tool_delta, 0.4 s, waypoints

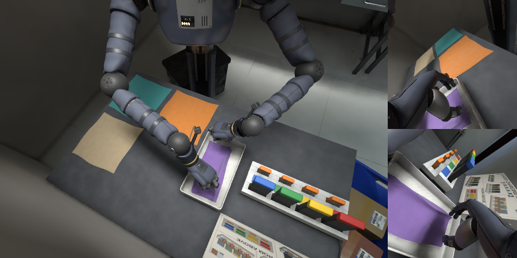R -9 811 209, -11 97 -20, 88 0 -48, 50, tips 15 15 125, 24 79 126, 6 79 126, -10 40 66, -21 39 59. L 75 811 402, 0 100 0, 89 0 -46, 49, tips 15 -15 125, 24 -79 125, 7 -79 125, -10 -40 66, -21 -39 60. Base. Camera 891, -5 88 48, 100 6 0

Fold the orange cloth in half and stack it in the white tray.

R543426487501509506503t500498500i500501500m500501500r500500500l500500499 L548432497500500500503t500502500i500499500m500499500r500500500l500500500
